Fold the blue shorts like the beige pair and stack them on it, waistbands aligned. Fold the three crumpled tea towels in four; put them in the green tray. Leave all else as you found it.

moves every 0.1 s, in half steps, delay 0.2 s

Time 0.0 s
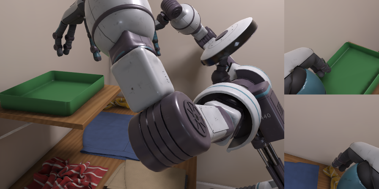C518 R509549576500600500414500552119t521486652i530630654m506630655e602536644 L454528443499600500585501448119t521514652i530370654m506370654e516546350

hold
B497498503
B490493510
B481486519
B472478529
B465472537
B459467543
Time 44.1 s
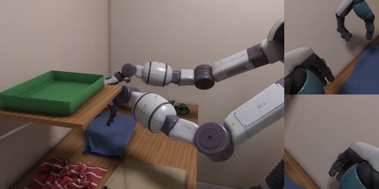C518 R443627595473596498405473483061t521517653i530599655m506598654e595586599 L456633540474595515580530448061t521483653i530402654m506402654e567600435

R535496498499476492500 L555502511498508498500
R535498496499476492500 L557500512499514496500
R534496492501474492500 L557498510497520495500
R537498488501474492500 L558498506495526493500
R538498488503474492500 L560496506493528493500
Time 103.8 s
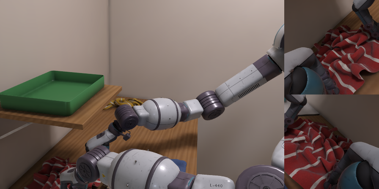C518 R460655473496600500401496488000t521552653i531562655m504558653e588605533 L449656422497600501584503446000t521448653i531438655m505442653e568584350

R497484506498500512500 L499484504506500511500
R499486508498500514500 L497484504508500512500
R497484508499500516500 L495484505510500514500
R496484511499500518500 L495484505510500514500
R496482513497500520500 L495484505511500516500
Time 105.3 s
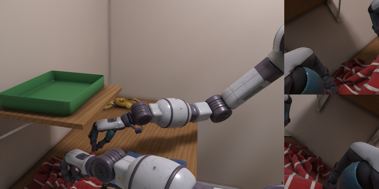C518 R456641491456590495411456490000t521552653i531562655m504558653e604614549 L443641437463590524576544452000t520446653i530435655m506437653e578594349

R516488586500502510500e539500555 L516486584505498509500
R517492582499502508500e538500551 L515490580503496509500i500502499
R515490582e532492552 L513488577
R515494580500502502500e527486555 L515492580
R515494582 L515490582t501498499
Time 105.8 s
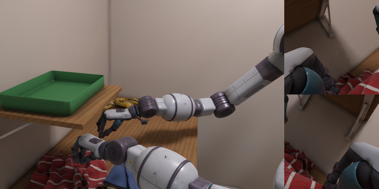C518 R460637513448585496415448492000t521552653i531562655m504558653e615615564 L447637459455585527573552456000t520449653i530435655m506437654e581608364

R514496584500502500500 L516494584500498500500
R516494588 L516494584
R516494588 L518494586500498500500t501497499i500502499
R518494588500502500500 L518496586
R518496586 L518496586500498500500
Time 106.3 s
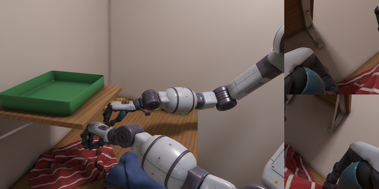C518 R464635535447585496416447494000t521552653i531562655m504558653e622610579 L451635480455585527573553457000t520449653i530435655m506437654e582617383

R518496584e527466555 L519494582
R518494584498502500500e525462555 L519494580500498502500
R519494582 L520494576e503508557
R520496576500502498500 L522496573500498500500e489498539
R519494570 L519492566500498500500e490496537
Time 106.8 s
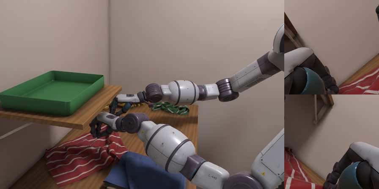C518 R468633558447585497416447495000t521553653i531562655m504558653e629602594 L456634502454585526574553458000t520448652i531435655m506436654e584622402

R517490566500502500500 L518488562e499500544
R520490560 L519492554500498500500e496498534
R522490552500502500500 L520490548e489494518
R519486544 L520486538e491494515
R520486536 L521482530e497496516
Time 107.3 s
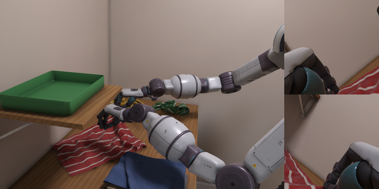C518 R473632576447585498415447496000t521553653i531562655m504558653e635594604 L461632520454585525575553459000t520448652i531435655m506436654e582621413

R521476530500502498500 L524472524e489492504
R526466527 L527460521498498498500e477484492
R529454521 L530450517t500498499e479484494
R530440517 L532436514e473480489
R534430514500500498500 L535430510500500498500e465472480
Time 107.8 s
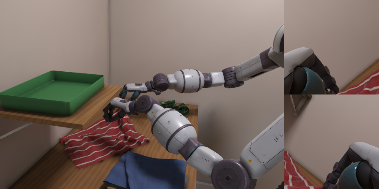C518 R479626586448585499415448498000t521553653i531562655m504558653e641588611 L467625528454585524575552460000t520448652i531435655m506436654e579619415

R535426510 L535428506498500498500e468476486
R535418506498500498500 L534420506e462468487
R536420504 L536420504498500498500e456460484
R534412504500500498500 L533416499e461462491
R534412504 L533418499498500498500e471474505
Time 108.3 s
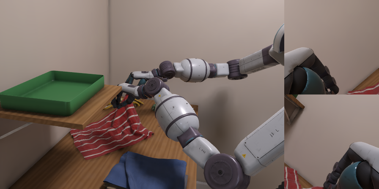C518 R488608589449586499414449498000t521553653i531562655m504558653e649577620 L476607531454586524576552460000t520449652i531435655m506436654e571613412

R532418501498502498500 L531422499e476478512
R530420501498502498500 L529422499498500498500e477478514
R527422498500500498500 L527424498e477476516
R527428498 L525430498e477476516
R527430498 L525432496498500498500e470466509
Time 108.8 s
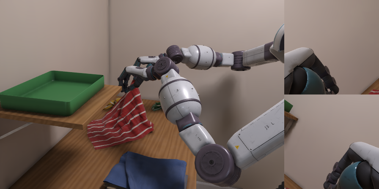C518 R497586590450586499414450499000t521553653i531562655m504558653e655565627 L484585531455586523577551460000t520449652i531435655m506436654e564606412

R524426500498500498500 L525430496e454446494
R525428498 L523432496498500498500e456446495
R525432496 L523434496e468458507
R523432498500500498500 L523434496e477468516
R523434498 L521436495e479470519
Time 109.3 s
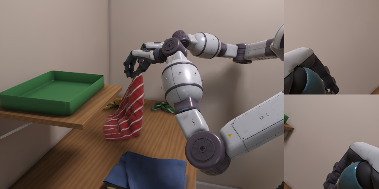C518 R504567590451587499413451499000t521553653i531562655m504558653e659554630 L491566530456587522577549460000t520449652i531435655m506436654e555596413

R521440495 L519442495498500498500e477468516
R519444495500500498500 L517446495t501497500e471454503
R515448494 L515450494e465444490
R515452494 L513454492e471450493
R513456494 L513458494500500498500
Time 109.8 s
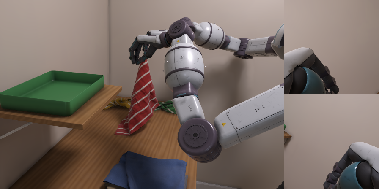C518 R510550589452588500412452499000t521553653i531562655m504558653e661547632 L497550529457588522578548460000t520449652i531435655m506436654e548586416

R513458496 L513460496t501498499
R512462498 L511464498498500498500
R511468498498498498500 L509470495
R507472495 L507472495
R507476495 L507478495
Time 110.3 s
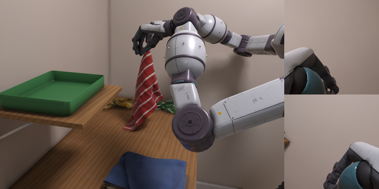C518 R514539587452588500412452499000t521553653i531562655m504558653e661543633 L500539527458588522578547460000t520448653i531434655m506436654e543578416

R505480495 L505480497
R504484499 L505484497
R502490498
L500496500
R500500500
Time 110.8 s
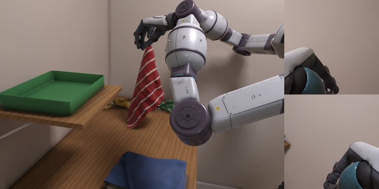C518 R515533586453588499412453498000t521553653i531562655m504558653e660542633 L502533526458588522579547460000t520448652i531434655m506436654e542574418

hold
hold
hold
hold
hold
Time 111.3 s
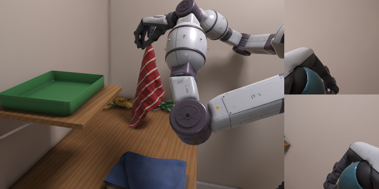C518 R515533586453588499412453498000t521553653i531562655m504558653e660542633 L502533526458588522579547460000t520448652i531434655m506436654e542574418

hold
hold
hold
hold
hold
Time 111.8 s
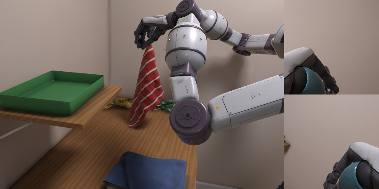C518 R515533586453588499412453498000t521553653i531562655m504558653e660542633 L502533526458588522579547460000t520448652i531434655m506436654e542574418

hold
hold
hold
hold
hold
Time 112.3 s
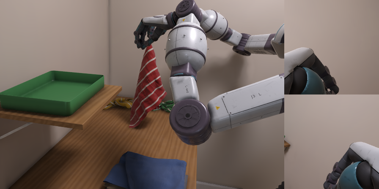C518 R515533586453588499412453498000t521553653i531562655m504558653e660542633 L502533526458588522579547460000t520448652i531434655m506436654e542574418

hold
hold
hold
hold
hold
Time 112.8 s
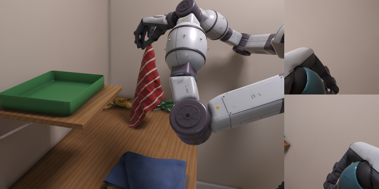C518 R515533586453588499412453498000t521553653i531562655m504558653e660542633 L502533526458588522579547460000t520448652i531434655m506436654e542574418

hold
hold
hold
hold
hold
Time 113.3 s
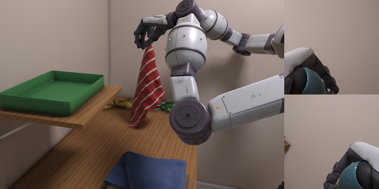C518 R515533586453588499412453498000t521553653i531562655m504558653e660542633 L502533526458588522579547460000t520448652i531434655m506436654e542574418

hold
hold
hold
hold
hold
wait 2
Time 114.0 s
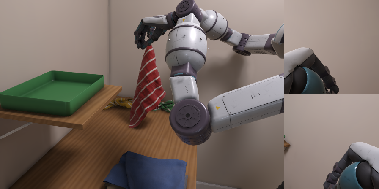C518 R515533586453588499412453498000t521553653i531562655m504558653e660542633 L502533526458588522579547460000t520448652i531434655m506436654e542574418

hold
hold
R500498498500504500500 L504504499502498498500
R498494498500506500500 L509510495505496497500t500506500i500494501m500493500e503508496
R497492495500508498500 L513516492507494493500t500521502i501484502m500484502e504508489
R497490495500512498500 L516520489510492491500t500532501i500473501m500470501e503506484
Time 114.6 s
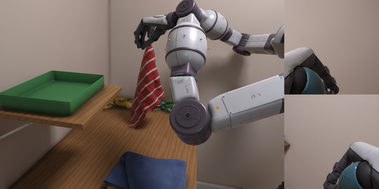C518 R515533586453588499412453499000t521553653i531562655m504558653e659542633 L502533526459588522579547460000t520448652i531434655m506436654e542574419

R495488491500514498500 L520524487512490488500t500528500i500473500m500478500e503508480
R495490491500516498500 L524532488514488486500i499482499m500484499e511522486
R493484491500520498500 L528532491517486485500t501506499i499492499m500493499e519534497
R493486491500522498500 L530536491517484485500i499498499
R494486489500522498500 L530538493519484485500t501500500
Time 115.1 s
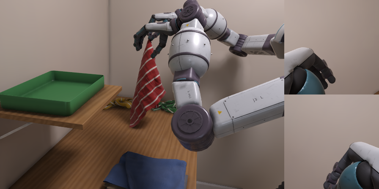C518 R514530585455589504411454509000t521553653i531562655m504558653e653543632 L507539524464589528586543472056t520481653i531403656m506407655e543578415

R494488489500520498500 L527536494519486485500i500501500m500499500
R494488489501520496500 L527536496517486483500i500501500e521532497
R494490489501522496500 L523538498517484483500t500499500e511516486
R494492489500522498500 L520540499517484485500e516524490
R492494488500520498500 L520540501519486485500e528542503
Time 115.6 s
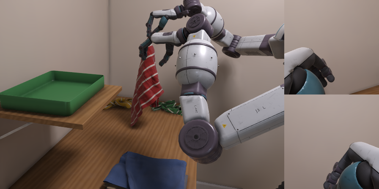C518 R513527583457590511414456524000t521553653i531562655m504558653e641545629 L514547522471588538593535489060t521482653i530402655m506403655e550589416

R493496491501520496500 L521538506520484487500e535548506
R493496491501522496500 L521538508524482492500e531538495
R494496489500522498500 L523542508523480494500e525530484
R492498488500520498500t501497501i498502500m501509503 L521546508523480494500e530536489
R492496488498520498500 L522542512525480496500e542546503
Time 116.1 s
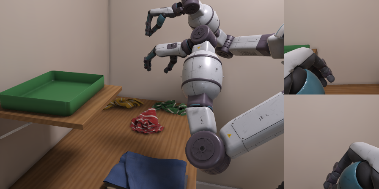C518 R511525581463591519420458542000t520554652i531562655m505555652e628545625 L521558524476582551597522511059t521482653i530402655m506403655e557598414

R491500490498522498500 L524542516525480496500
R493498491500522498500t501503499i500497498m500502500 L523542520523480496500
R494498489501520496500t502507498i500495498m500499499 L523542522523482494500
R492498488499518496500 L523542522523482494500
R491500490498518498500t502504499i500496499 L521540520521482495500e550538515
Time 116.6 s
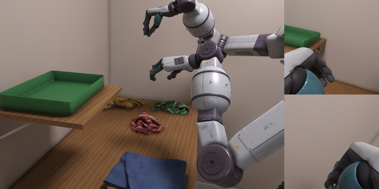C518 R510524578468592525429460558000t520551653i530565655m506564655e616544619 L526569528468571563594513533059t521482653i530402655m506403655e568610415

R493500491500516498500t501501500i500498500m500501500 L517534519519486497500e540530513
R495498495500514500500t501500499 L513526516516488499500e534526512
R497502495500510498500t501500499i500499499e485488493 L510522512511490498500e529520511
R498500498500506498500t501501499 L507514509509494497500
R500498500500504500500t501504499i500498499m500499500 L503506507
